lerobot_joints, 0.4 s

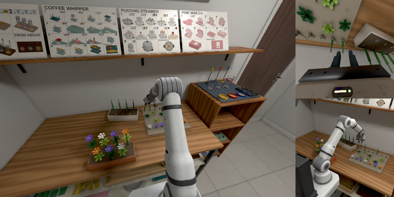R joints 6 41 87 29 26 -48, 770 -31 174, 49 16 -86, -31 95 0, 26. Torso joints 536. Base. Camera 10 131 765, 81 -18 -56, -21 -98 0
{"j1.pos": 6.3, "j2.pos": 40.7, "j3.pos": 87.4, "j4.pos": 29.0, "j5.pos": 26.0, "j6.pos": -47.9, "grip.pos": 23, "t1.pos": 535.6, "forward.pos": 0.0, "left.pos": 0.0, "turn_left.pos": 0.0}

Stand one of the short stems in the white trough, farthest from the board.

{"j1.pos": 6.6, "j2.pos": 53.1, "j3.pos": 76.6, "j4.pos": 31.7, "j5.pos": 27.1, "j6.pos": -55.1, "grip.pos": 23, "t1.pos": 535.6, "forward.pos": 0.2, "left.pos": 0.0, "turn_left.pos": 0.0}
